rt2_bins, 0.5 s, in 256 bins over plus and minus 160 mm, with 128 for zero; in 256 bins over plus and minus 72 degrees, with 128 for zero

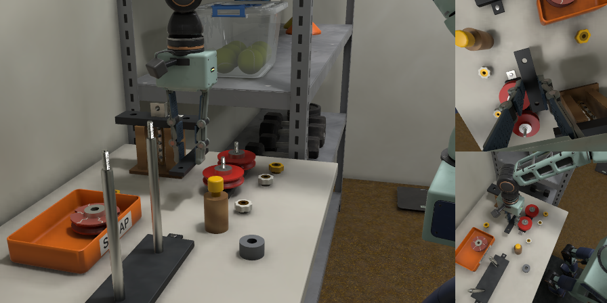R 518 129 93, 0 1 -100, 97 22 0, 27. Base. Camera 22 854 405, 47 -82 -34, -87 -49 -1

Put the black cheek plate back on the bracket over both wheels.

0 107 62 137 128 128 128 224 128 128 128
